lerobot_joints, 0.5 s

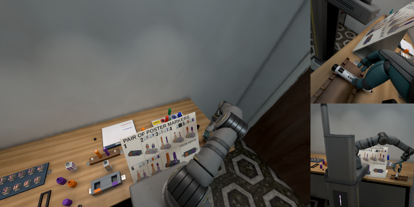R joints 71 65 20 61 -11 94 -135, 255 -353 67, -31 -4 -95, 1 100 -5, 28, tips 13 19 104, 20 60 106, 5 59 106. Torso joints 586. Base. Camera 15 127 762, 67 -27 -69, -38 -93 0
{"j1.pos": 70.6, "j2.pos": 65.0, "j3.pos": 20.0, "j4.pos": 61.2, "j5.pos": -10.9, "j6.pos": 93.8, "j7.pos": -135.3, "grip.pos": 35, "thumb_x.pos": 12.5, "thumb_y.pos": 18.8, "thumb_z.pos": 104.2, "index_x.pos": 20.2, "index_y.pos": 59.7, "index_z.pos": 105.5, "middle_x.pos": 5.4, "middle_y.pos": 59.4, "middle_z.pos": 105.6, "t1.pos": 586.0, "forward.pos": 0.0, "left.pos": 0.0, "turn_left.pos": 0.0}

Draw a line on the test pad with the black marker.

{"j1.pos": 70.5, "j2.pos": 67.1, "j3.pos": 19.6, "j4.pos": 61.0, "j5.pos": -11.3, "j6.pos": 92.0, "j7.pos": -135.7, "grip.pos": 35, "thumb_x.pos": 12.6, "thumb_y.pos": 18.5, "thumb_z.pos": 104.2, "index_x.pos": 19.9, "index_y.pos": 60.2, "index_z.pos": 105.5, "middle_x.pos": 5.5, "middle_y.pos": 59.5, "middle_z.pos": 105.6, "t1.pos": 586.0, "forward.pos": 0.0, "left.pos": -0.1, "turn_left.pos": 0.0}
